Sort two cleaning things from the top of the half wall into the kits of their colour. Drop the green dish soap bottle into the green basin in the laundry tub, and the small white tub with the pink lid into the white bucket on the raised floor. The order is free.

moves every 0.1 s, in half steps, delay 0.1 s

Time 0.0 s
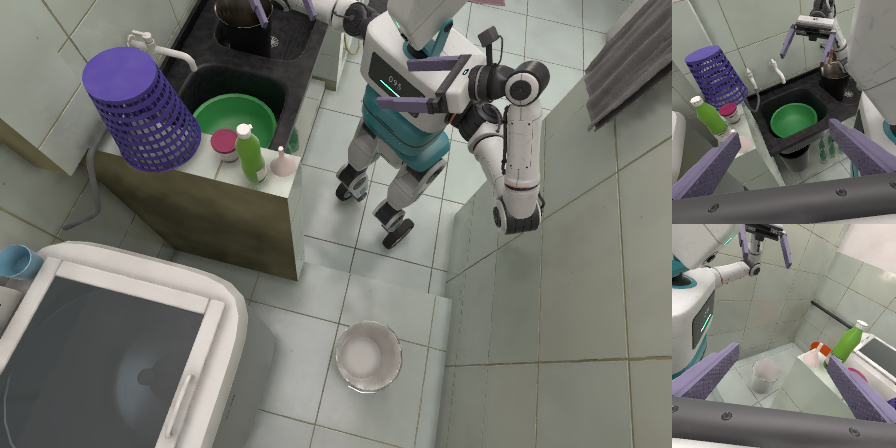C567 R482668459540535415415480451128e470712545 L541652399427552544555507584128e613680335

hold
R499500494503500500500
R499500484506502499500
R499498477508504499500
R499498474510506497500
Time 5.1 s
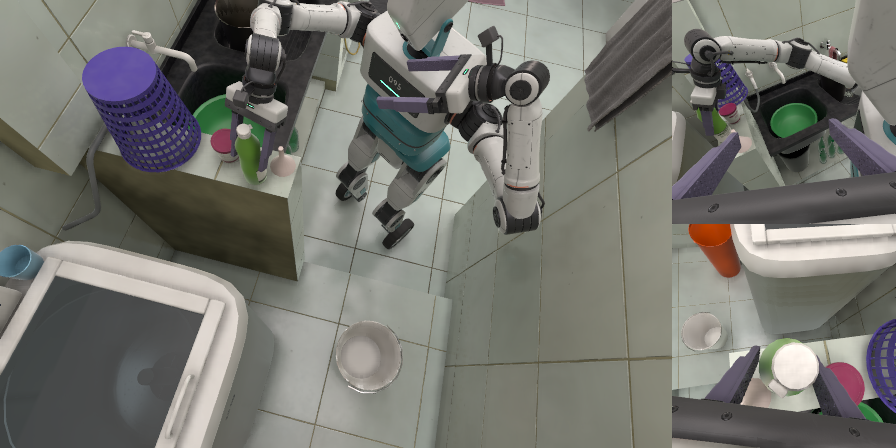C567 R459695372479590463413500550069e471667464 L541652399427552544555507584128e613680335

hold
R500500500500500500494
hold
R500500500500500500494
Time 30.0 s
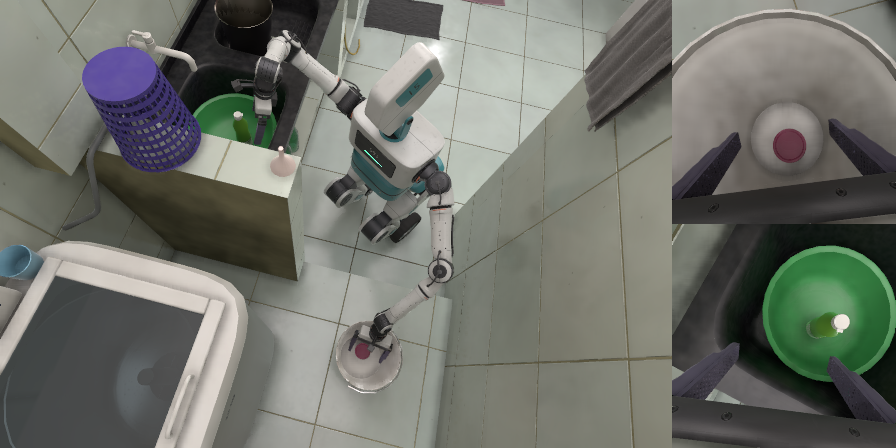C567 R448770453476597498489499599128e472743519 L558914269486591461407500536128e616814337

L499398504
L499406504
L499418504
L499438504
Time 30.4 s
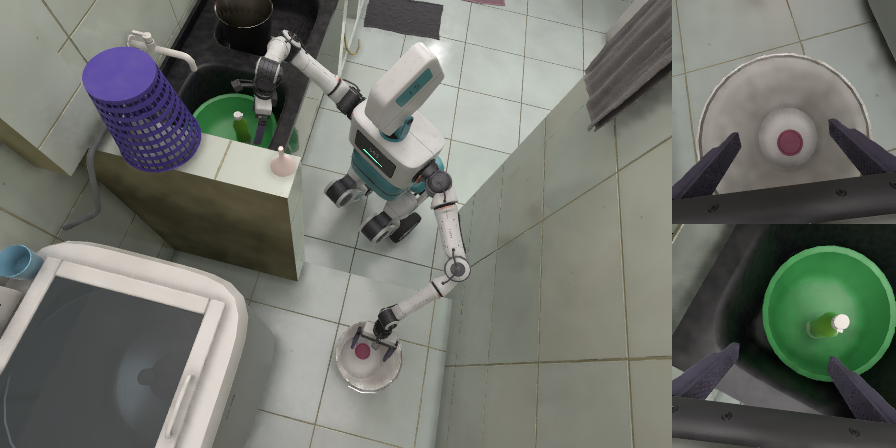C567 R448770453476597498489499599128e472743519 L559892270485591461407500536128e626803335

L499458502
L500476500
hold
hold
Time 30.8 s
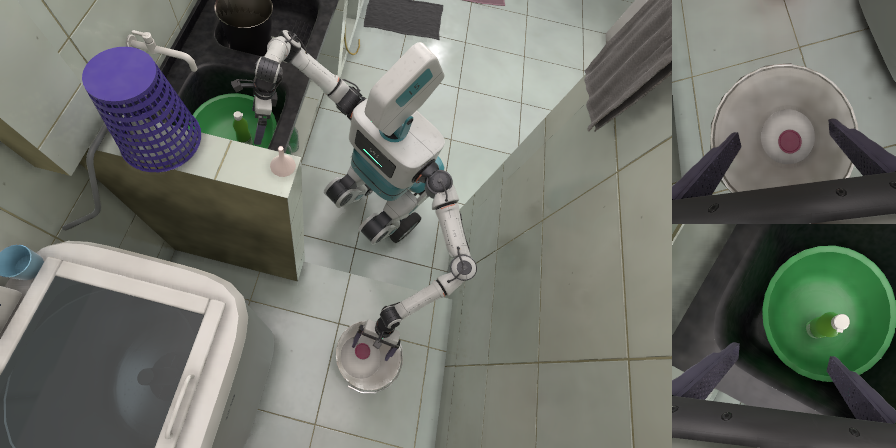C567 R448770453476597498489499599128e472743519 L559884270485591462407500536128e629799335

hold
hold
hold
hold
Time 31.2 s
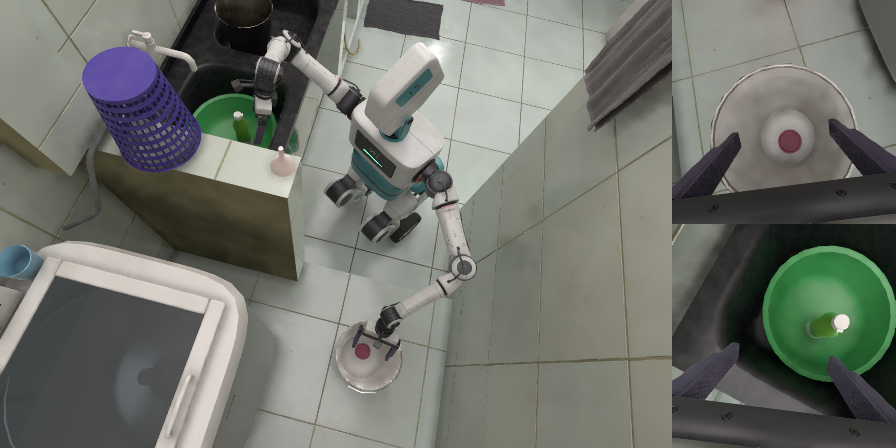C567 R448770453476597498489499599128e472743519 L559884270485591462407500536128e629799335

hold
hold
hold
hold
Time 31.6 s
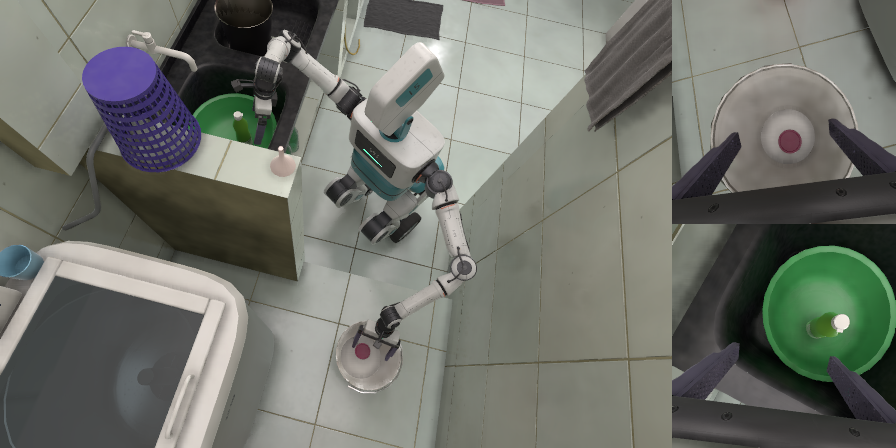C567 R448770453476597498489499599128e472743519 L559884270485591462407500536128e629799335

done
